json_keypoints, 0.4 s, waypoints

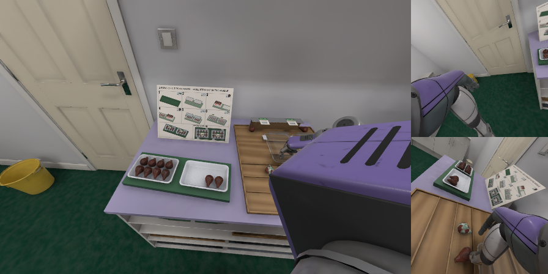R 252 -563 878, 0 0 -100, 89 46 0, 26, tips 15 18 124, 15 75 125, 7 43 74, -10 40 66. L 349 471 1181, 0 0 -100, -100 0 0, 96, tips 15 12 123, 21 -106 124, 4 -106 125, -13 -107 122. Base. Head -34 42. Camera 138 -47 1359, 61 -42 -67, -56 -83 0
{"right": {"points": [252.0, -562.8, 997.8, 231.4, -573.9, 877.9, 272.7, -552.8, 877.8], "thumb": [15.0, 18.0, 124.5], "index": [14.7, 75.4, 125.2], "middle": [6.6, 43.3, 74.4], "ring": [-9.7, 40.0, 65.8]}, "left": {"points": [348.4, 470.9, 1300.6, 290.9, 470.5, 1180.4, 406.9, 470.6, 1180.9], "thumb": [15.0, 12.0, 123.1], "index": [21.1, -105.7, 124.2], "middle": [4.0, -106.2, 125.3], "ring": [-12.5, -106.9, 121.5]}, "base": [0.0, 0.0, 0.000], "head": [-0.600, 0.741]}

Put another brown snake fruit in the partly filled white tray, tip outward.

{"right": {"points": [243.4, -565.1, 996.1, 221.9, -576.6, 876.4, 262.9, -554.8, 875.9], "thumb": [15.1, 17.8, 124.5], "middle": [6.6, 43.3, 74.1], "ring": [-9.7, 40.2, 65.4]}, "left": {"points": [348.8, 470.8, 1300.5, 291.3, 470.6, 1180.3, 407.3, 470.6, 1180.7]}, "head": [-0.598, 0.741]}
